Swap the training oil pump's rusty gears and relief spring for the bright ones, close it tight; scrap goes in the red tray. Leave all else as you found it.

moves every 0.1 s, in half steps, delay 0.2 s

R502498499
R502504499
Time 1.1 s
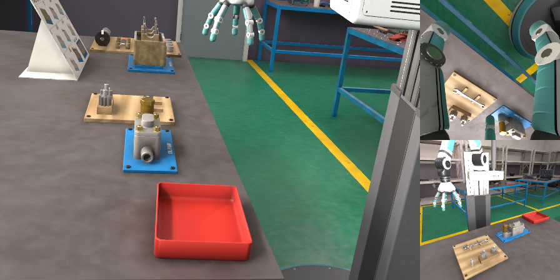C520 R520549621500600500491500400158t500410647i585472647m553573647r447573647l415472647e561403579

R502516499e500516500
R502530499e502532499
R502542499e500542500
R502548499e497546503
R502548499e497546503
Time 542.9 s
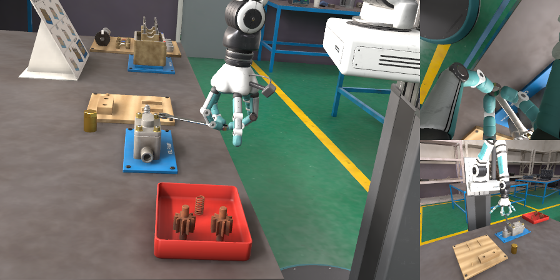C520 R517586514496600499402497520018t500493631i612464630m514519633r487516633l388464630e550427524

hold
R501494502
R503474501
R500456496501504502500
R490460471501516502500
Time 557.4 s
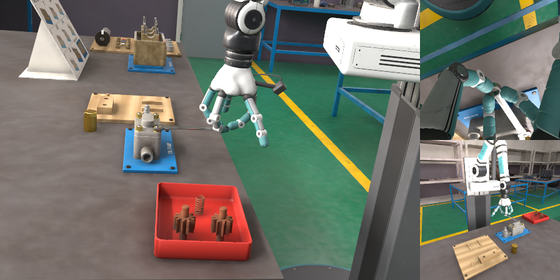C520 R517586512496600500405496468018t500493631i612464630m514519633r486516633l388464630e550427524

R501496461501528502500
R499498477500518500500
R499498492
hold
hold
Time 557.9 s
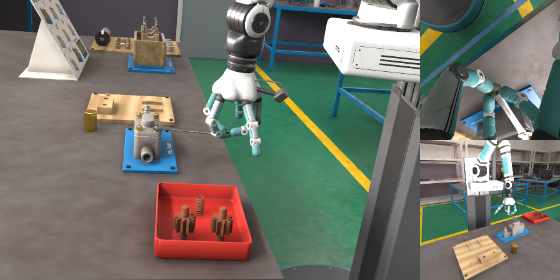C520 R518586503496600501401496489018t500493631i612464630m513519633r486516633l388464630e551428518

R498498486499512503500
R497498471499522503500
R494496466498524501500
R493496466498524501500
R493498466501524502500
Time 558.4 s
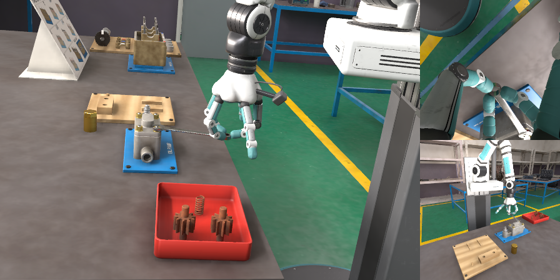C520 R518586499496600501400496499018t500493631i612464630m514519633r486516633l388464630e551428516

R492498469501524502500
R493496479498514501500
R497496493498506501500
hold
hold
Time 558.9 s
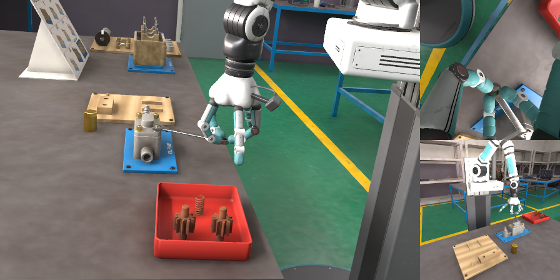C520 R516586492496600502402496517018t500493631i612464630m514519633r486516633l388464630e552429512

R495498489499508503500
R492496481499514503500
R493496483500510500500
hold
hold
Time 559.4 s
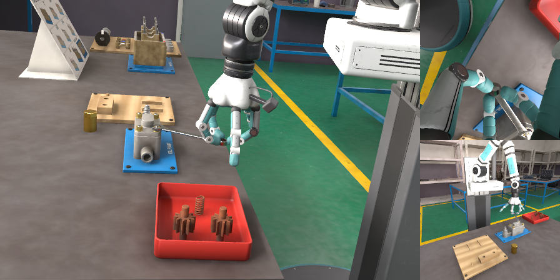C520 R516586491496600502403495523018t500493631i612464630m514519633r487516633l388464630e552430511

hold
R493498488499510503500
R488498477499518503500
R491496482
R495496493500504500500
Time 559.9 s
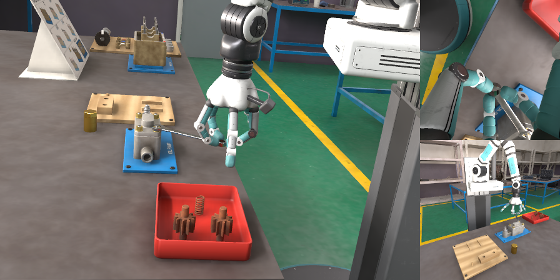C520 R515586488496600502404496529018t500493631i612464630m514519633r487516633l388464630e552430510

hold
hold
R500496506499498503500
R505496511499496503500
R506496510
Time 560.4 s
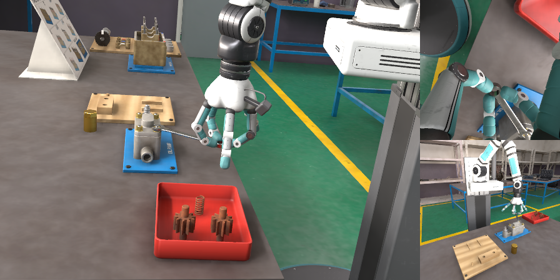C520 R514586487497600503405496532018t500493631i612464630m514519633r487516633l388464630e551431509

R509498505
R516498502
R523498499
R525498498
R523498499
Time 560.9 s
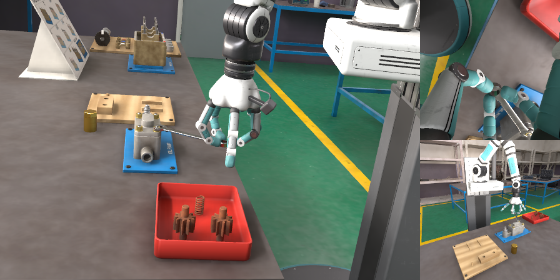C520 R517586488496600502405495531018t500493631i612464630m514519633r487516633l388464630e552430510

R513498501500500500500
hold
hold
R500472500
R496452495500504500500
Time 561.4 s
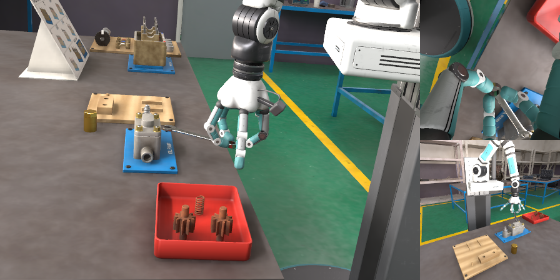C520 R520586488496600502405495530018t500493631i612464630m514519633r487516633l388464630e554429509

R484460483500520500500
R466480471502534499500
R445492462502546499500
R431496459500554500500
R418498462500560500500
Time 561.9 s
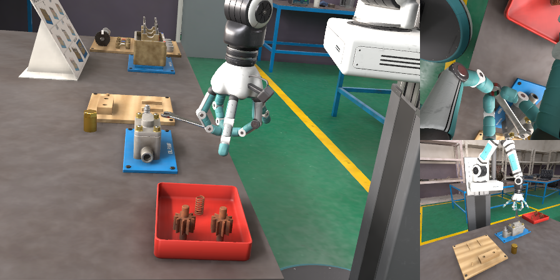C520 R514579483497600504412496547018t500493631i612464630m514519633r486516633l388464630e557427511

R406498465500566500500
R392498473501570502500
R381498484501574502500
R374498500501576502500
R371496512499576503500
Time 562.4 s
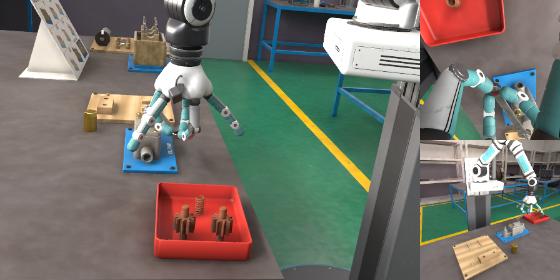C520 R492579474500600505449496586018t500493631i612464630m514519633r486516633l388464630e546437506

R372496526499574503500
R378496539501572502500
R388498548501568502500
R397496555499564503500
R414496559499556503500
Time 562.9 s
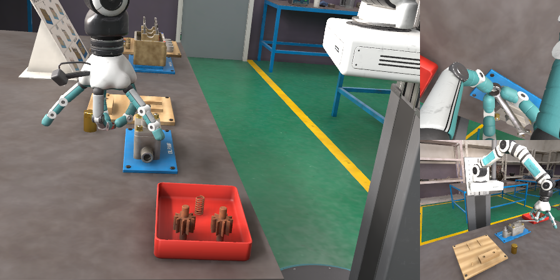C520 R454579479504600504525495597018t500493631i612464630m514519633r486516633l388464630e529454509

R428498557501550502500
R447510545501538502500
R466524533501526502500
R484530519501514502500
R496530506
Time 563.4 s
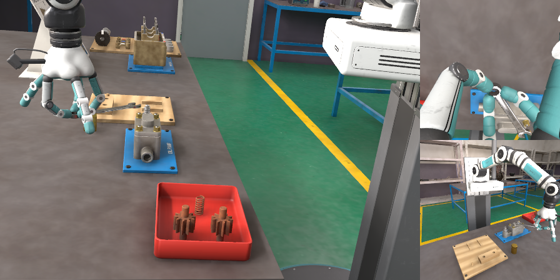C520 R433581493505600502566496575018t500493631i612464630m514519633r486516633l388464630e519470517

R503518501
R504504500500498500500
hold
hold
R515496485502486499500
